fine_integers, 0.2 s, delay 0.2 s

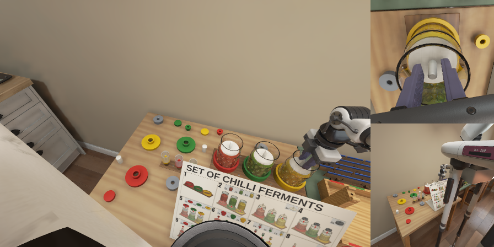R 725 -180 149, 1 -1 -100, -92 -40 -1, 26. Base. Camera 239 41 672, 59 35 -73, 51 -86 0
72481,-17956,14866,-26289,17192,-171,2576,0,0,0

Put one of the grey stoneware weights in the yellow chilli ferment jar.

72468,-17943,16474,-26283,17198,-181,2577,-18,-8,-1
